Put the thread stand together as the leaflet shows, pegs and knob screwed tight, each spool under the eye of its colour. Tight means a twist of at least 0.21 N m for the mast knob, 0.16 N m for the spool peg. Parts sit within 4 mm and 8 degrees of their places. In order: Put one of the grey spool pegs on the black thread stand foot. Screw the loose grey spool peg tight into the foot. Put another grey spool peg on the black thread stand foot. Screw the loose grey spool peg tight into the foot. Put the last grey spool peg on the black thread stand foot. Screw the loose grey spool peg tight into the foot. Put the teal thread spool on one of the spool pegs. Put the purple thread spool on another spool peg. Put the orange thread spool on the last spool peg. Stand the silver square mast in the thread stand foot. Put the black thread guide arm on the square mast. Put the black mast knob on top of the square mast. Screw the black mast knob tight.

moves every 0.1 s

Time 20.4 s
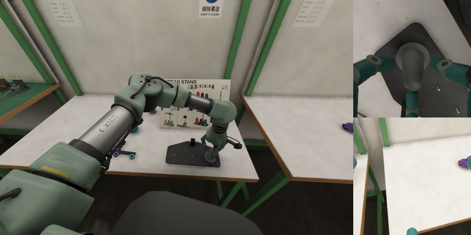C541 R640561299527534590578547459142t500418647i571541647m429541647e633539176 L541633336500600500487500401051t500534647i529483646m471483646e475549328 E515540

L499499499500443500500
L498499499500452500500
L498499499500466500500
L498499499500480500500
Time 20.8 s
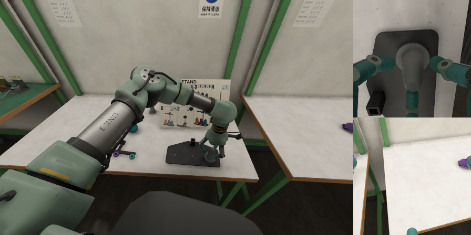C541 R640561299527534590578547459142t500418647i571541647m429541647e633539176 L541633336500600500541500409051t500534647i529483646m471483646e477545327 E515540

hold
hold
hold
hold
Lt500495500i497502501m503502501
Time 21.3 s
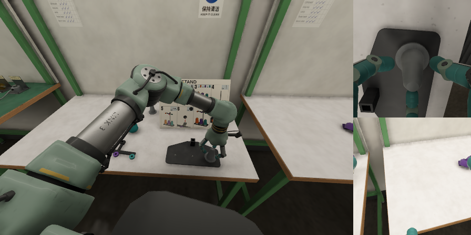C541 R640561299527534590578547459142t500418647i571541647m429541647e633539176 L540633336500600500549500413051t500534647i529483646m471483646e477544326 E515540

Lt500494500
Lt500494500i496502500m504502500
Lt500494500i495503500m505503500
Lt500494500i495503500m505503500
